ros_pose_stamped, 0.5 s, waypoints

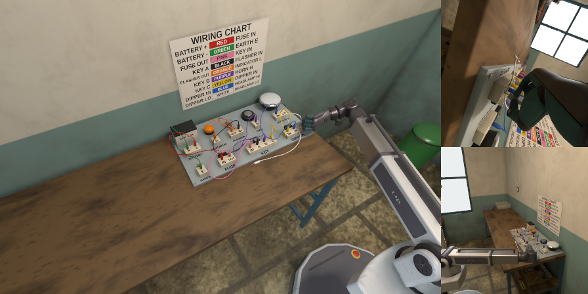R 757 -21 64, 78 51 -36, -56 83 -5, 0, tips 17 38 105, 19 56 103, 7 33 70, -8 29 64, -17 31 57. Base. Camera 158 648 841, 60 -23 -76, -39 -92 -3
pose: {position: {x: 0.7574, y: -0.0208, z: 0.0641}, orientation: {x: -0.255, y: 0.785, z: 0.147, w: 0.545}}
gripper: {position: 0.0000}
thumb: {thumb_x: 0.0173, thumb_y: 0.0376, thumb_z: 0.1045}
index: {index_x: 0.0192, index_y: 0.0562, index_z: 0.1034}
middle: {middle_x: 0.0073, middle_y: 0.0326, middle_z: 0.0698}
ring: {ring_x: -0.0078, ring_y: 0.0294, ring_z: 0.0638}
little: {little_x: -0.0173, little_y: 0.0309, little_z: 0.0566}
base: {forward: 0.0000, left: 0.0000, turn_left: 0.000}

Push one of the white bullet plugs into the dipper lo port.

pose: {position: {x: 0.7626, y: -0.0187, z: 0.0701}, orientation: {x: -0.261, y: 0.814, z: 0.132, w: 0.501}}
thumb: {thumb_x: 0.0198, thumb_y: 0.0515, thumb_z: 0.0955}
index: {index_x: 0.0215, index_y: 0.0464, index_z: 0.0971}
middle: {middle_x: 0.0072, middle_y: 0.0326, middle_z: 0.0698}
ring: {ring_x: -0.0081, ring_y: 0.0295, ring_z: 0.0636}
little: {little_x: -0.0167, little_y: 0.0305, little_z: 0.0584}
base: {forward: 0.0003, left: 0.0007, turn_left: 0.000}
